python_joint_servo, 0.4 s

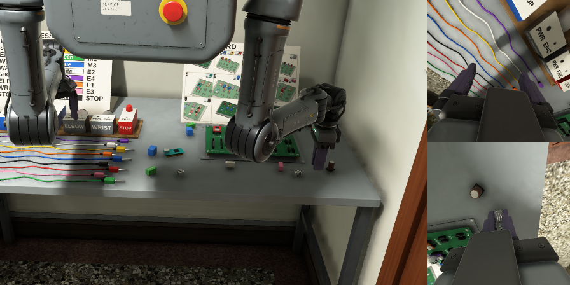R joints -11 -8 39 106 11 -94 41, 271 -463 46, 0 0 -100, -100 1 0, 17. L joints -7 0 10 110 7 -103 23, 380 320 102, 0 0 -100, 64 -77 0, 94. Torso joints 518. Base. Camera -847 -104 696, 88 -4 -47, -1 -100 5
right.servo_j([-0.183, -0.131, 0.680, 1.856, 0.187, -1.632, 0.707])
right.gripper.move(0.017)
left.servo_j([-0.126, 0.005, 0.167, 1.919, 0.126, -1.798, 0.405])
left.gripper.move(0.094)
torso.move(0.518)
base.move(0.000, 0.000, 0.000)

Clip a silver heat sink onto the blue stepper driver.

right.servo_j([-0.116, -0.054, 0.452, 1.863, 0.028, -1.735, 0.565])
right.gripper.move(0.009)
